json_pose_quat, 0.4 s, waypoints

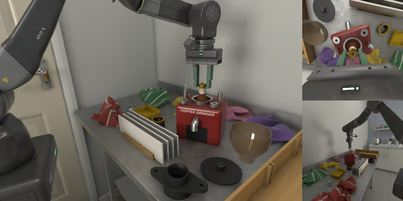R 695 -24 206, 0 0 -100, -50 87 0, 35. Base. Camera 306 -564 396, 31 88 -35, 93 -36 -7
{"arm": {"position": [0.695, -0.024, 0.206], "rotation": [0.002, 0.258, -0.966, 0.000], "gripper": 0.035}, "base": [0.000, 0.000, 0.000]}

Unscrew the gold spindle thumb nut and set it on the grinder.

{"arm": {"position": [0.695, -0.023, 0.206], "rotation": [-0.001, 0.258, -0.966, -0.001], "gripper": 0.016}}
